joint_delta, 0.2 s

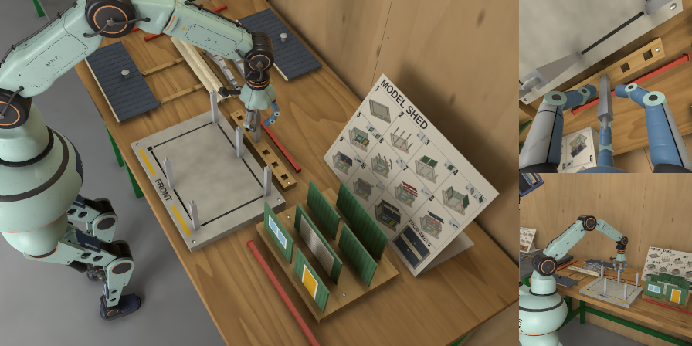R joints 20 40 75 3 58 -55, 555 -203 87, 0 1 -100, 84 55 0, 32, tips 0 -24 147, 21 12 146, -21 12 146. Torso joints 285. Base. Camera 107 -1098 1218, 27 53 -81, 89 -45 0

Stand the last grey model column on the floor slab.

R499513509501477499499t500500500i500500500m500500500
